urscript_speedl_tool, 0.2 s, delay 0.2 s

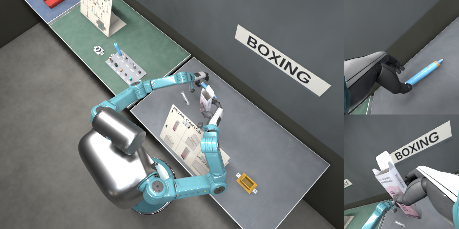R 68 974 472, -46 34 82, 87 0 49, 23, tips 16 27 124, 21 65 125, 4 65 125. L 81 1344 808, 21 98 7, -78 21 -59, 46, tips 15 -17 124, 21 -78 125, 4 -77 125. Base. Camera 2217, -9 91 40, 100 9 0

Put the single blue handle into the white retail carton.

speedl(in_tool([0.000, 0.000, 0.000, 0.00, 0.00, 0.00]), a=5) # right
rq_move(233) # right
set_thumb([0.000, -0.005, 0.000]) # right
set_index([0.000, 0.000, 0.000]) # right
set_middle([0.000, 0.000, 0.000]) # right
speedl(in_tool([0.001, -0.001, 0.031, 0.00, 0.00, 0.00]), a=5) # left
rq_move(159) # left
set_thumb([0.000, -0.025, 0.000]) # left
set_index([0.000, 0.022, 0.004]) # left
set_middle([0.000, 0.025, 0.000]) # left
set_base([0.000, 0.000, 0.00])
